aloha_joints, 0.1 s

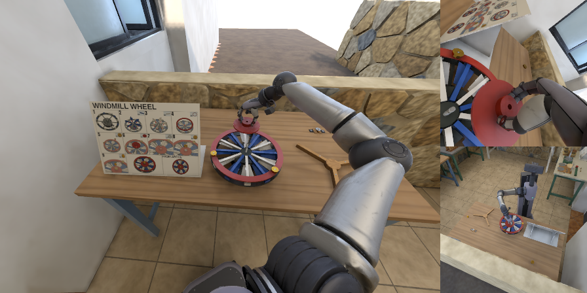R joints 135 72 53 82 -63 -64 -26, 526 -354 174, 0 0 -100, 86 50 0, 31, tips 13 17 104, 20 61 105, 5 61 105, -9 36 47. Torso joints 686. Base. Head -26 46. Camera 123 -38 541, 63 -30 -72, -43 -90 0
[2.358, 1.259, 0.928, 1.438, -1.102, -1.123, -0.453, 0.39, 0.013, 0.017, 0.104, 0.020, 0.061, 0.105, 0.005, 0.061, 0.105, -0.009, 0.036, 0.047, 0.686, 0.000, 0.000, 0.000, -0.448, 0.798]

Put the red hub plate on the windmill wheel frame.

[2.381, 1.297, 0.932, 1.490, -1.107, -1.147, -0.469, 0.20, 0.015, 0.036, 0.099, 0.018, 0.050, 0.103, 0.005, 0.053, 0.102, -0.009, 0.036, 0.047, 0.686, 0.000, 0.000, 0.000, -0.447, 0.798]
